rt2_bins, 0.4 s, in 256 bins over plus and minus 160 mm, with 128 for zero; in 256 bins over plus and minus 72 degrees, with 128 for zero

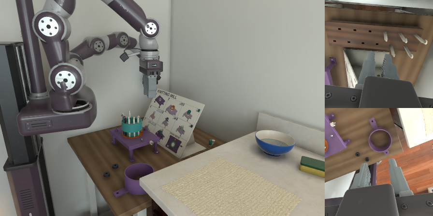R 330 -232 393, 0 0 -100, 1 -100 0, 36. L 546 408 204, -1 0 -100, 99 13 -1, 17. Base. Camera 84 -978 599, 35 88 -32, 93 -37 1

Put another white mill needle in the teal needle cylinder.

0 128 128 128 128 128 128 156 136 135 91 127 128 137 209 128 128 128
